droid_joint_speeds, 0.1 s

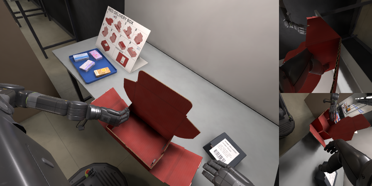R joints 57 83 -57 113 114 -58 -80, 403 -314 125, 38 1 -93, -3 100 0, 56, tips 15 11 125, 21 82 126, 4 83 125, -12 84 122, -28 85 109. L joints 7 55 -43 137 1 -31 -30, 382 120 51, 90 -1 -44, -1 100 -3, 0, tips 15 -39 124, 22 -50 126, 3 -51 125, -12 -51 122, -28 -49 110. Torso joints 297. Base. Camera 148 -109 635, 52 36 -78, 68 -73 11

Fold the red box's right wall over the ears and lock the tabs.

[-0.17, -0.07, -0.10, -0.01, -0.11, 0.22, -0.07, 0.41, 0.000, 0.000, 0.000, 0.000, 0.000, 0.000, 0.000, 0.000, 0.000, 0.000, 0.000, 0.000, 0.000, 0.000, 0.000, 0.00, 0.00, 0.00, 0.00, 0.00, 0.00, 0.00, 1.00, 0.000, 0.000, 0.000, 0.002, 0.011, -0.010, -0.001, -0.010, 0.005, 0.000, 0.000, 0.000, 0.000, 0.000, 0.000, 0.000, 0.000, 0.000, 0.00]
